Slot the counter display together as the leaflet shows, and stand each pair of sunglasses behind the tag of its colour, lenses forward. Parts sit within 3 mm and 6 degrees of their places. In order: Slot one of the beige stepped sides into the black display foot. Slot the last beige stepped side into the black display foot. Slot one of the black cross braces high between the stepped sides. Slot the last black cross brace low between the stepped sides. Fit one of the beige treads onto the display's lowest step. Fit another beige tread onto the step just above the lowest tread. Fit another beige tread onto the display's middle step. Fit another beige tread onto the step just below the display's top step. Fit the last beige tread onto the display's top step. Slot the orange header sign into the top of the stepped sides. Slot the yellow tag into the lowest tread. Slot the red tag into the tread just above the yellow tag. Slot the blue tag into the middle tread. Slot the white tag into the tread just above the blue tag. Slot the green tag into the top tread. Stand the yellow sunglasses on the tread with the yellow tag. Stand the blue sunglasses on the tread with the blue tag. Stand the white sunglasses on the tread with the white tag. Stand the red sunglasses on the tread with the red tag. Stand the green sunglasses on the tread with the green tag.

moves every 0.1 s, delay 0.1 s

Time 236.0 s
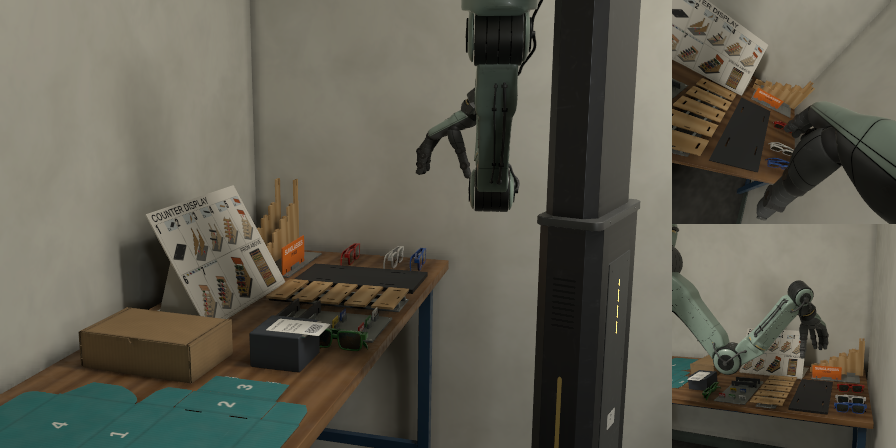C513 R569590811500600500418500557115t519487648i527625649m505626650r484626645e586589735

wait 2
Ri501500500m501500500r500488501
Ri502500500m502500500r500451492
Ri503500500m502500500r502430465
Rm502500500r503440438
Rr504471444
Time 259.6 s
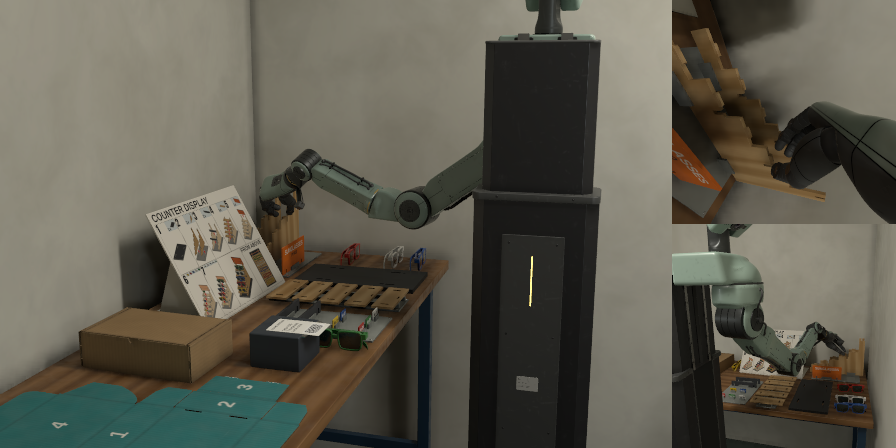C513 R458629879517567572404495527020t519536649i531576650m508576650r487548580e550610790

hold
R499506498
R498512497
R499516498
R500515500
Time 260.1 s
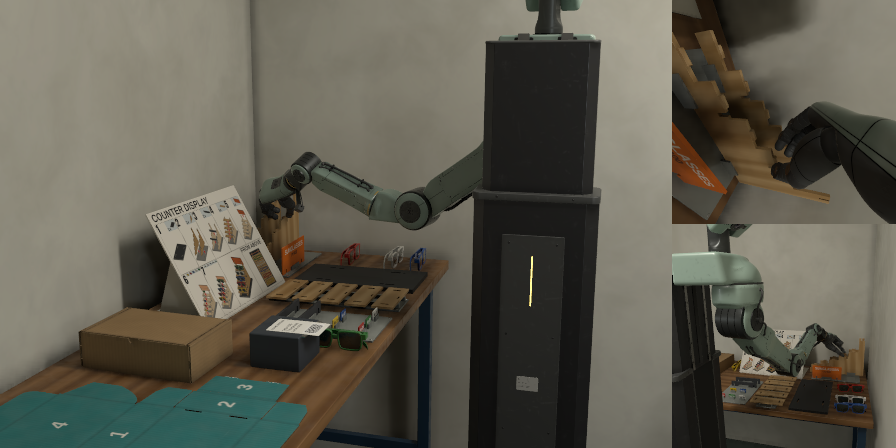C513 R457632878517567572404495527020t519536649i531576650m508576650r487548580e550611790

R500515500
R500513500
R500507500
R500502500
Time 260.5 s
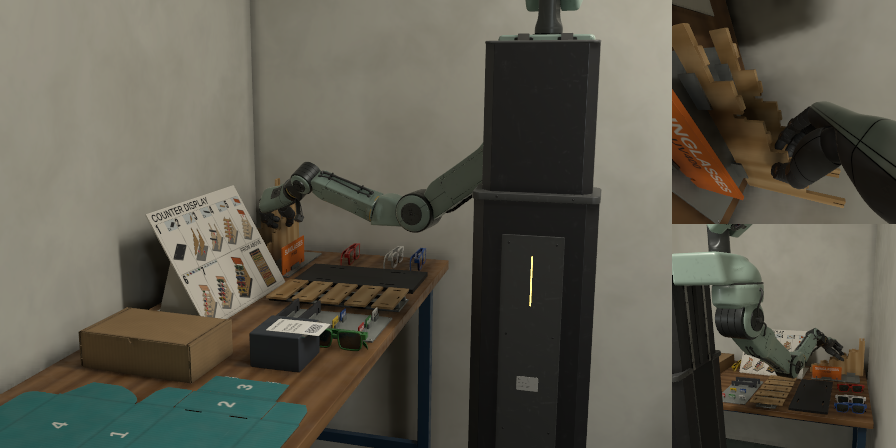C513 R457638878517567572404495527020t519536649i531576650m508576650r487548580e551612789

hold
Rt500503500i500499500m500499500
Rt500506500i500495500m500495500
hold
Rt500505500i500495500m500495500
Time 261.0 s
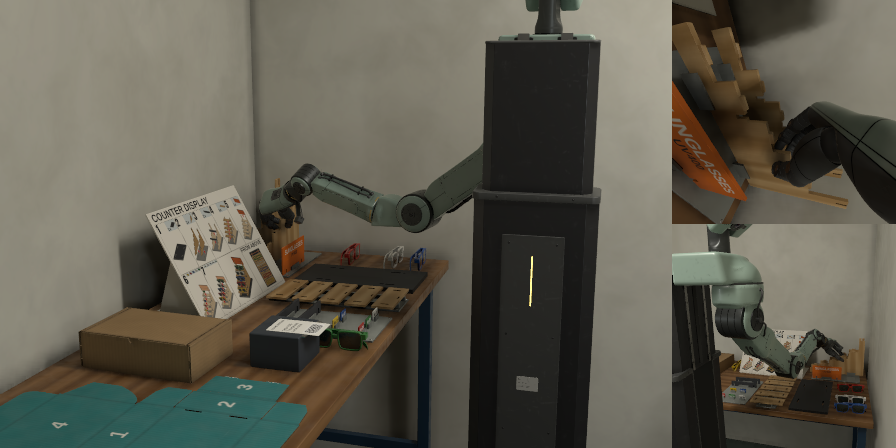C513 R457638878517567572404495527012t520541649i531572650m508572650r487548580e551612789

Rt500505500i500495500m500495500
Rt500505500i500495500m500495500
Rt500505500i500495500m500495500
Rt500500499i500494500m500500499
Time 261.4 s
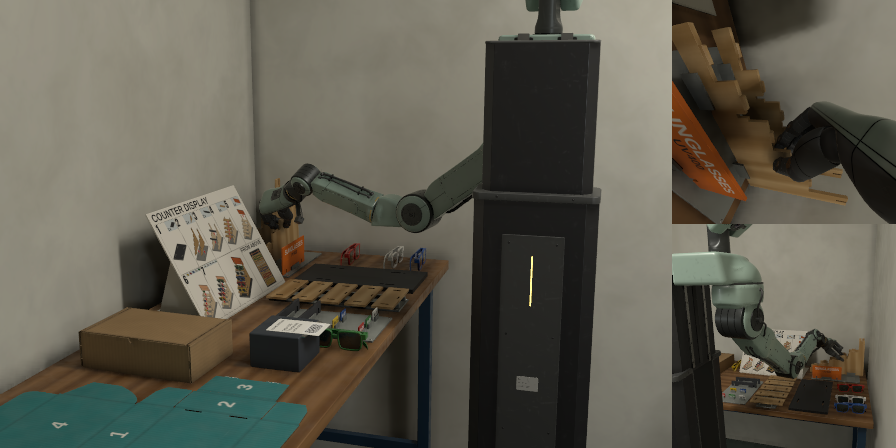C513 R457638878517567572404495527003t520545649i531567650m508568650r487548580e551612789

Rt500507498i499497499m500498499r500500499
Rt501517494i498494497m500494497r500500497
Rt503526490i497491495m499489495r500500496
Rt503526489i497488495m499488494
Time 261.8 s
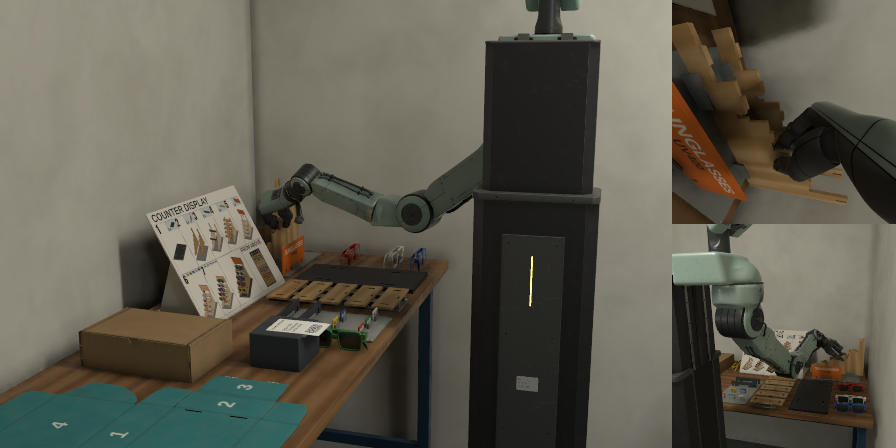C513 R457638878517567572404495527001t519547649i531566650m508567650r487548577e551612789

Rt503525490r500500496
hold
Rr500500497
Rr500501497
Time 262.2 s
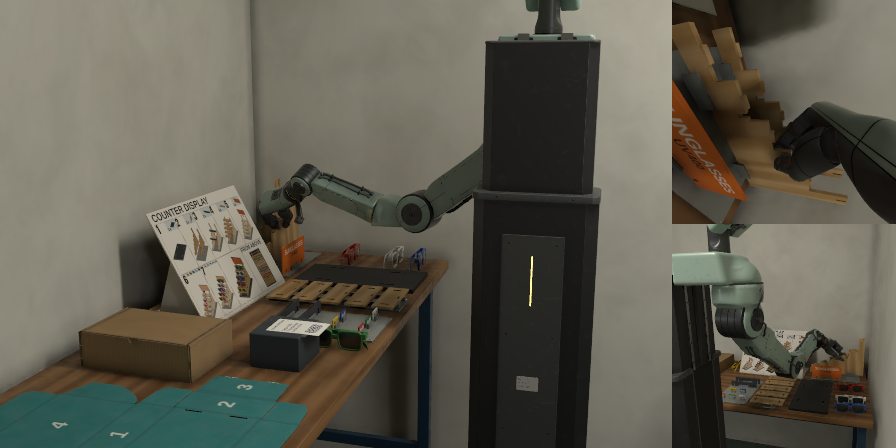C513 R457639878517567572404495527000t519547648i530566650m508567649r487548573e551612789

hold
R501498500r500501497
R501490500
R500481500t503524490r500501497
R501476499500497500500
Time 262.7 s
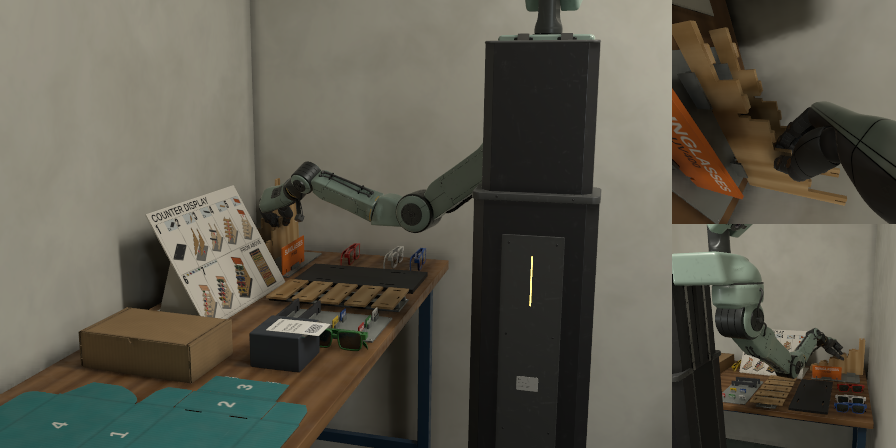C513 R457634878517567572404495527000t519547648i530566650m508567649r487550569e551612790

R502473498500494500500
R505468497500490500500m499488494r499502499
R508463494500486500500
R513464489500483500500
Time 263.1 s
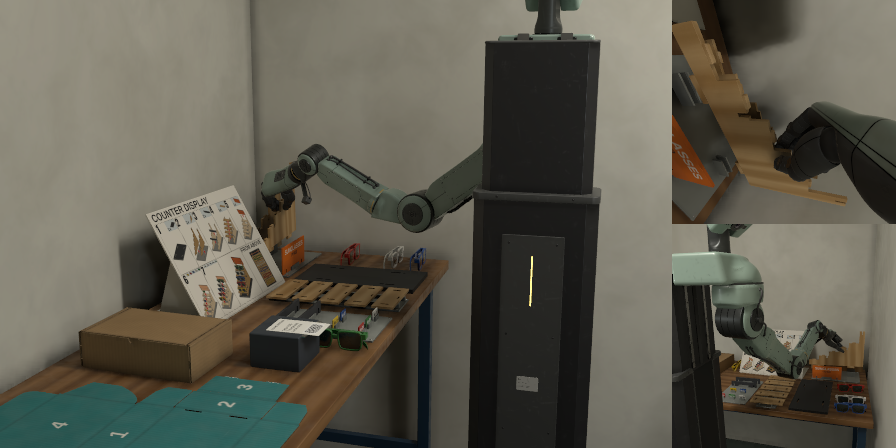C513 R458623877508567574401495515000t519547648i530566650m509567649r486551567e552613791

R518468484500482500500
R523477479499481500500
R529485475499481500500
R534493475500482500500
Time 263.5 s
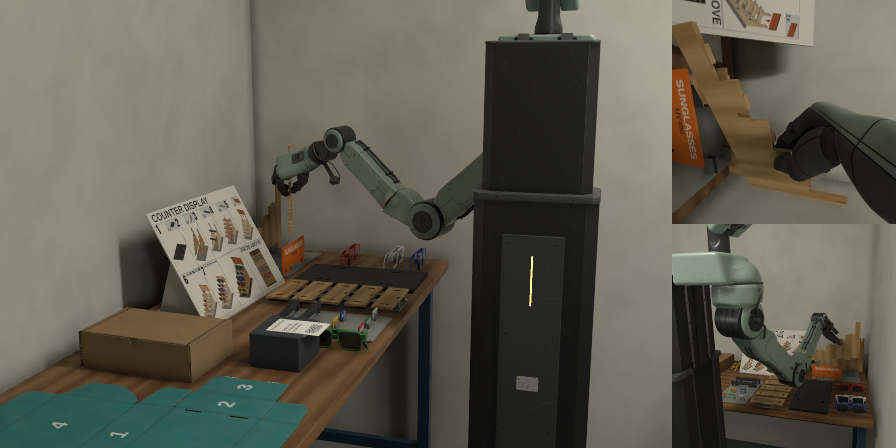C513 R467610868484567573402494483000t519547648i530566650m509567649r486552567e562620793

R538499476500482499500
R542505478499482499500
R544509479499482499500
R543512480499481499500
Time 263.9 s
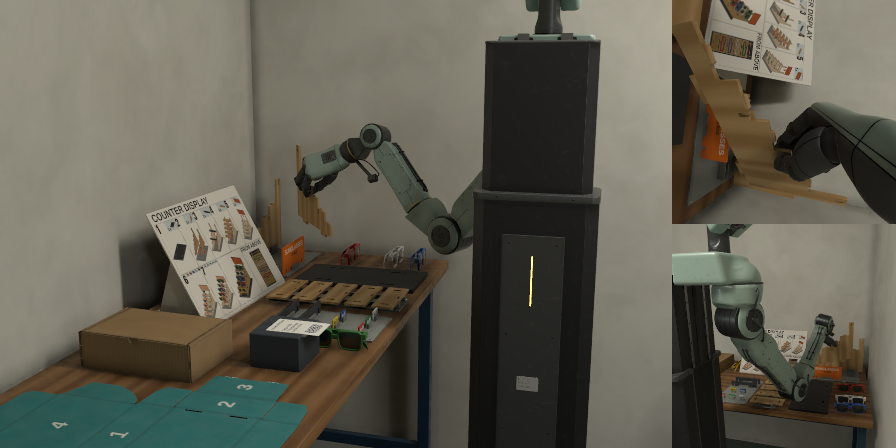C513 R482610858467566567408495460000t520547648i530566650m509567649r486552567e572628793

R539514482499481499500
R533515485499482500500
R529516487499482499500
R525517488499481499500
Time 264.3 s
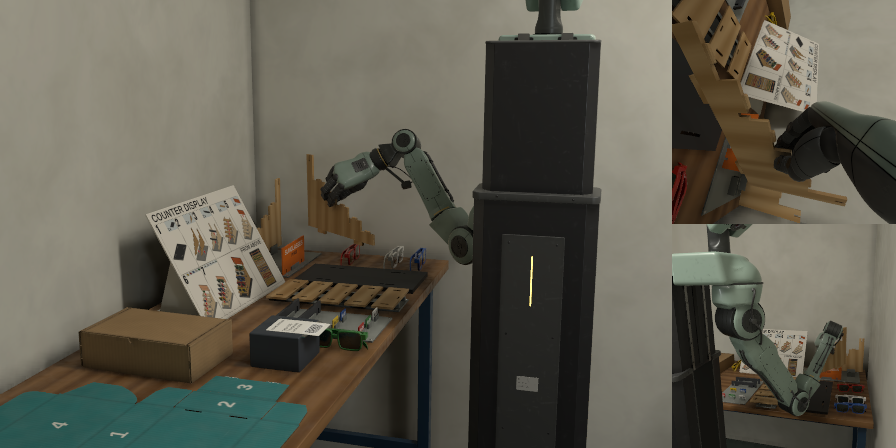C513 R497616850449566555423495436000t520547648i530566650m509567649r486552567e585635792

R522517489499481499500
R520518490499482499500
R518519491499482499500m498487494
R517518492499481499500
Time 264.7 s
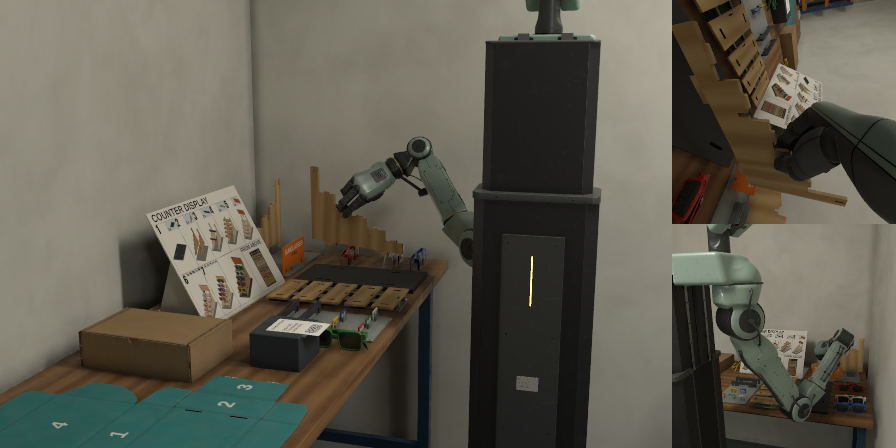C513 R507624844435566537447495415000t519547648i530566650m509567649r486552567e593637793

R515517493499482499500
R512514495499484500500
R508512497499487500500
R504513499500492499500
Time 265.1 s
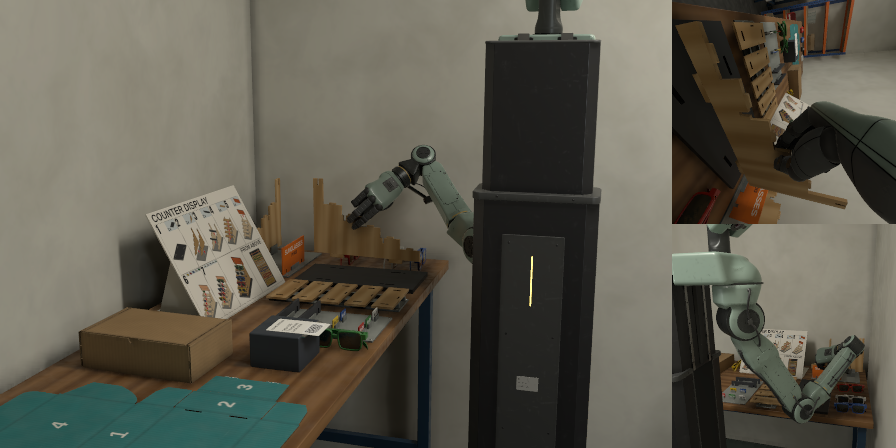C513 R512631841427566519470494405000t519547648i530567650m508566649r486552567e595636796

R501515500500495499500
R500510499
hold
hold
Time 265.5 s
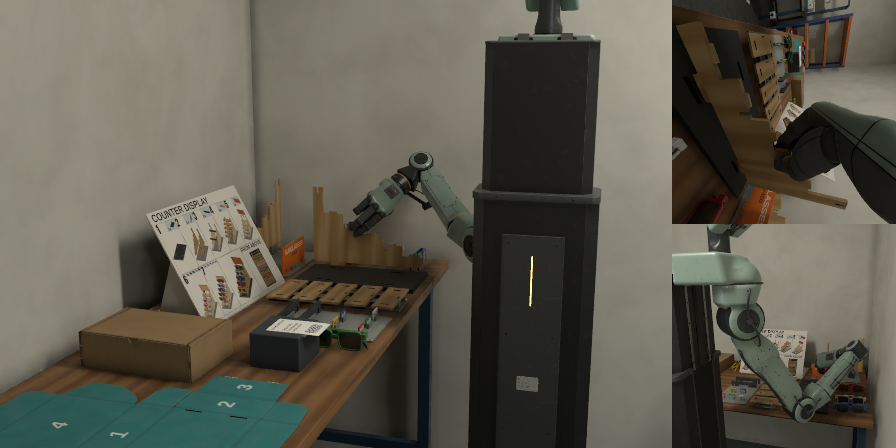C513 R512635841427566516474495404000t519547648i530567650m508566649r486552567e595636796

hold
hold
R500502501500499500500
R501504502501498501500
R501504502
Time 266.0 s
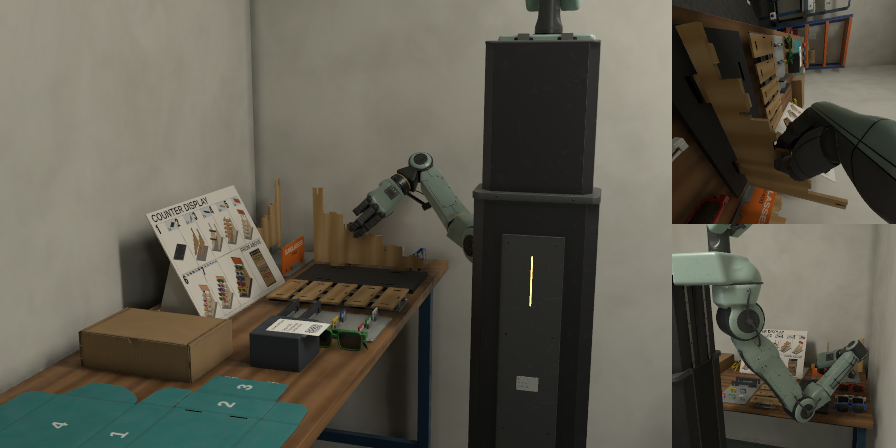C513 R512636841427566516475495403000t519547648i530567650m508566649r486552567e595636796

R501503501
R500504500
R500505500
hold
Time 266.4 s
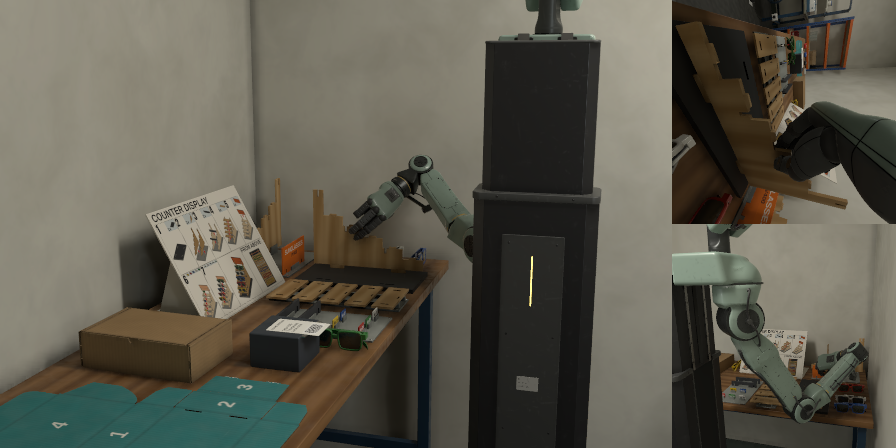C513 R512638841426566515476495403000t519547648i530567650m508566649r486552567e595636796

hold
Rt503523491m499487493
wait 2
R501503500
R500506500
R500507500
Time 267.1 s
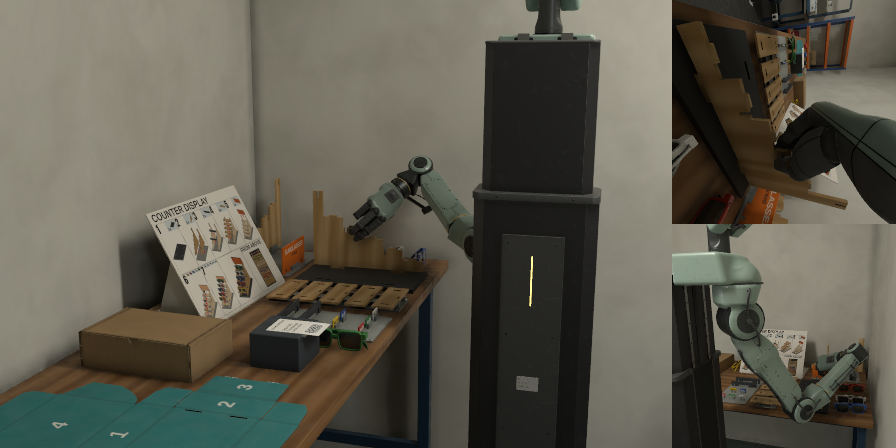C513 R512639841426566516476495403000t519547648i530567650m507566649r486552567e596636795

R501506500
R500504500
hold
hold
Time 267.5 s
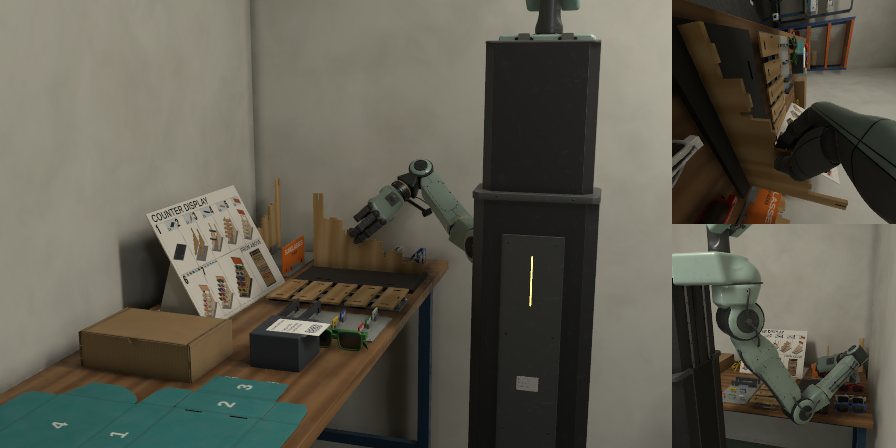C513 R512640841426565516475495403000t519547648i530566650m507566649r486552567e596637795

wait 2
R500502500t502512496i499494498m500494497
R500500501t501500500i500499500m500499500
Rt500499500i500501500m500501500
hold
Rt500500499i500501500m500501500
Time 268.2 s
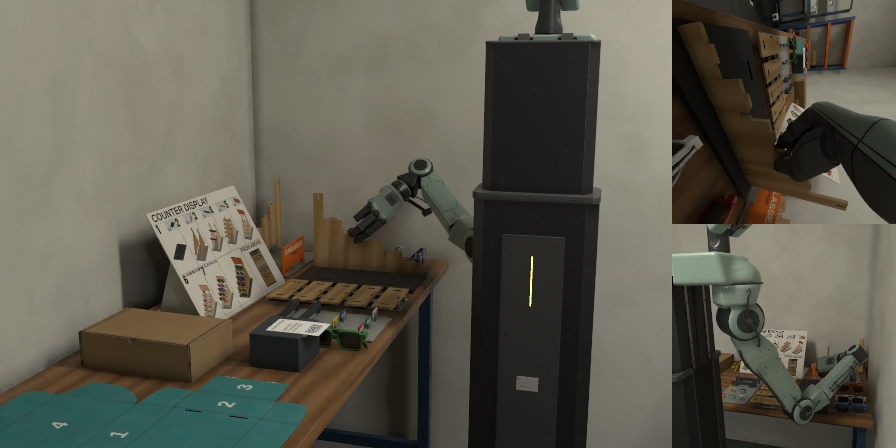C513 R513640841426566516475495403004t519545649i530568650m507567650r486552567e596636795

Ri500501500m500501500
Rt500495500i500505500m500505500r500500501
Rt500491500i500508500m500509500r500498505
Ri500506500m500507500r501497508
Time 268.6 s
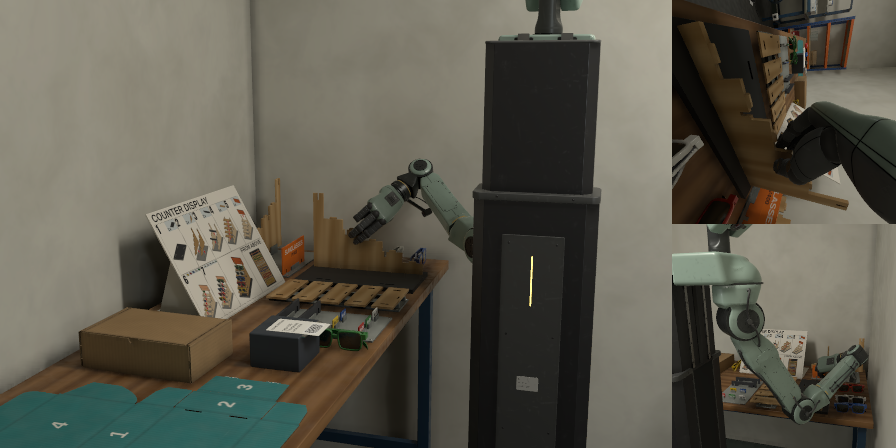C513 R512640842426566516475495403013t519541648i530572650m507572649r486552569e596636795

Rt501496500m501503500r501497508
R500498500r500499506
R500490500r500499505
R500481499
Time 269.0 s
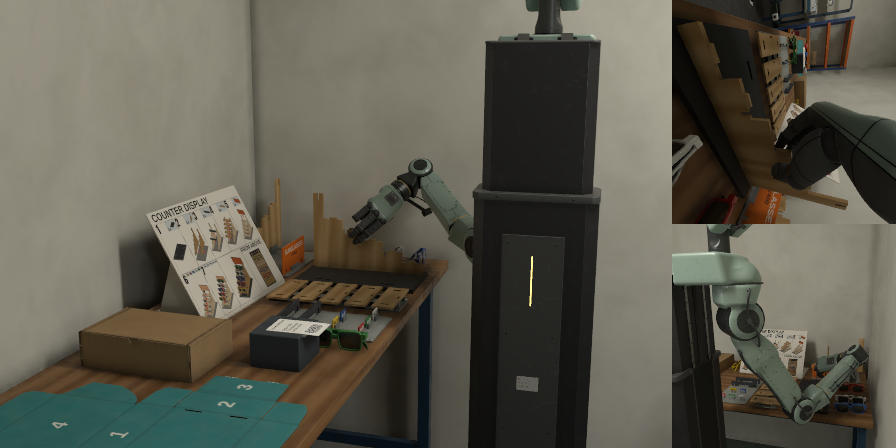C513 R512639842426566515475495403020t519536648i530575650m508576649r486549577e596636795

R500476499500502500500
R499476498500505500500
R491476496500510500500
R482477493500514500500
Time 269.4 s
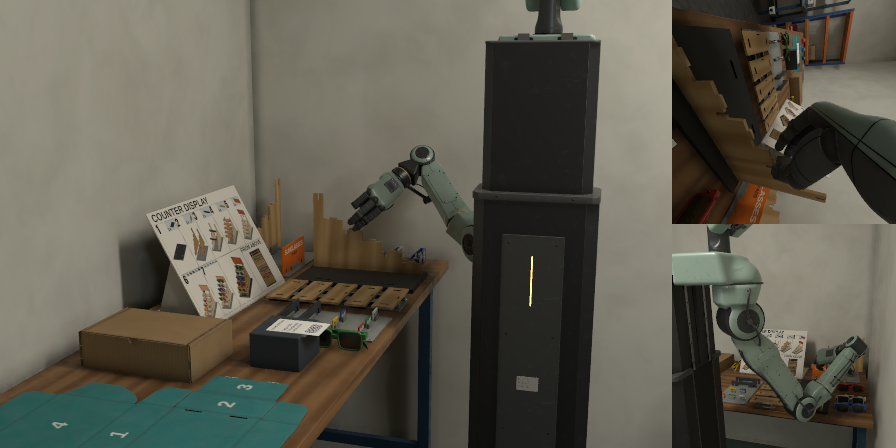C513 R511627841428566522467496406020t519536648i530575650m508575649r487548579e594635797

R472479490500517500500
R465481488500518501500
R461484489500518501500
R459486492500518500500
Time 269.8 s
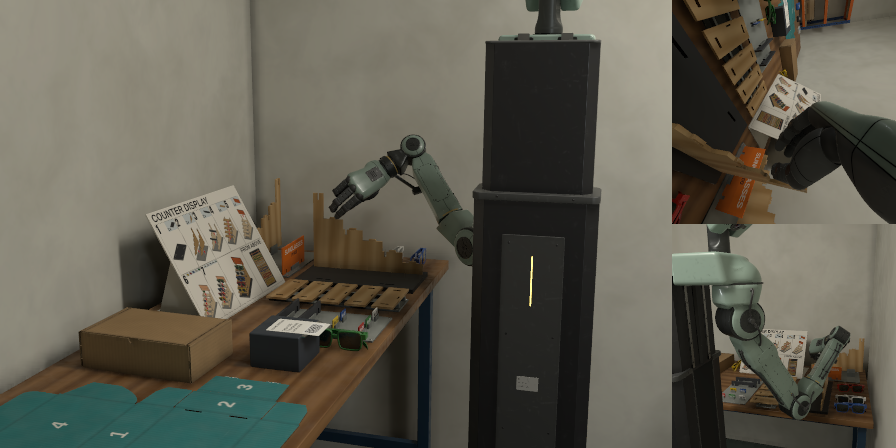C513 R497619837437566540443495418020t519536648i530575650m508575649r487548579e587636791

R459488498500517501500
R460490503500517501500
R461493509500518501500
R462495513501518500500
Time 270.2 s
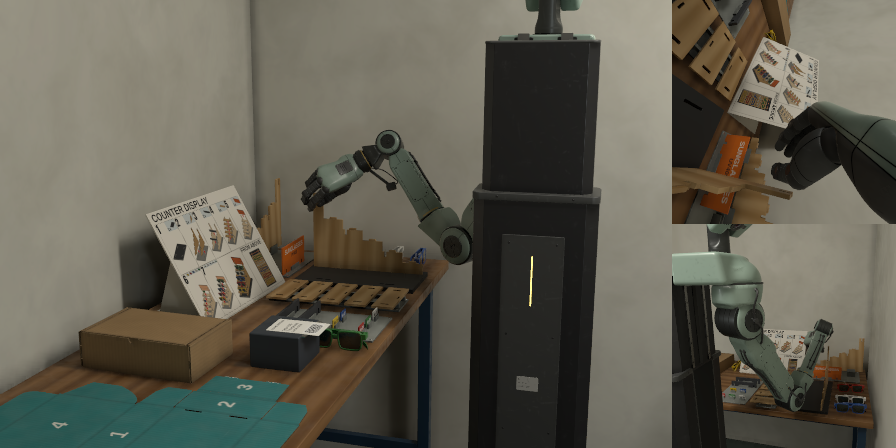C513 R479615839450567555423495436020t519536648i530575650m508575649r487548579e577632788

R463498518501518500500
R464499522501518501500
R466501525501518501500
R467502529501518500500
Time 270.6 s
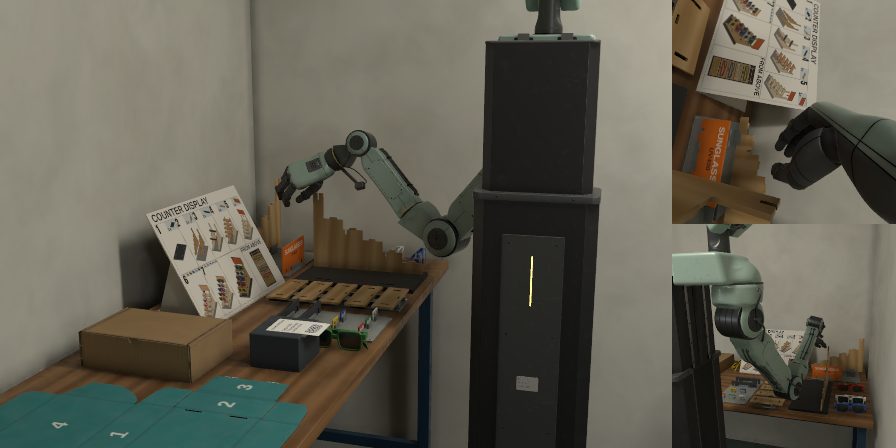C513 R464614849467567567409495460020t519536648i530575650m508575649r487548579e566626787

R469503533500518500500
R471505536500517500500
R475507539501516500500
R478508539501515501500
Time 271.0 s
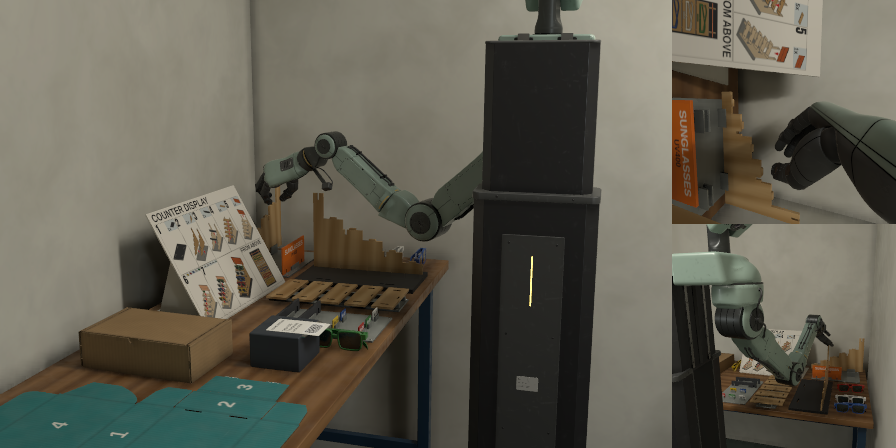C513 R452616865486567573401495485020t519536648i530575650m508575649r487548579e554615791

R481509536501515501500
R485510531501514500500
R487511526501514500500
R490512520500514500500
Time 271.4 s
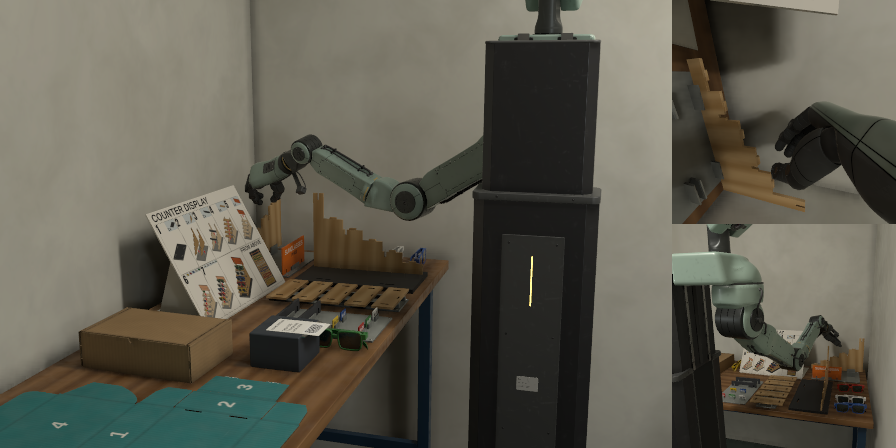C513 R445620879503567574400495508020t519536648i530575650m508575649r487548579e545602794

R492514515500513500500
R494516509501511500500
R498519504501508500500
R500516501500505500500
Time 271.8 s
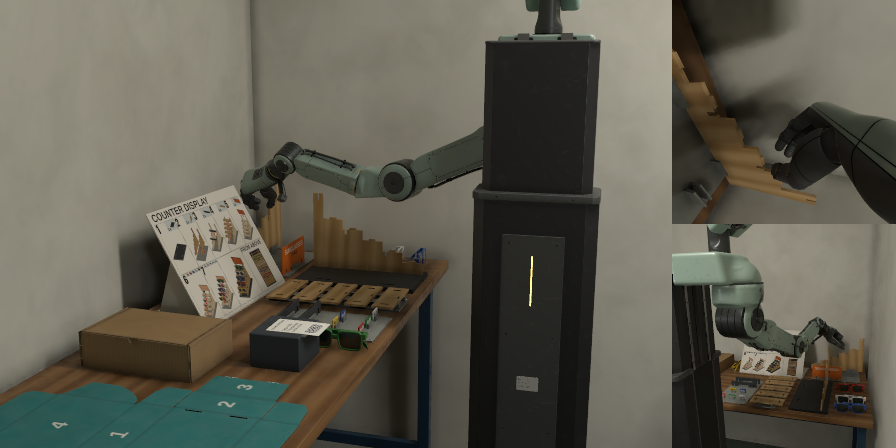C513 R443626883515567573403495525020t519536648i530575650m508575649r487548579e539592795

R501508501
hold
hold
hold
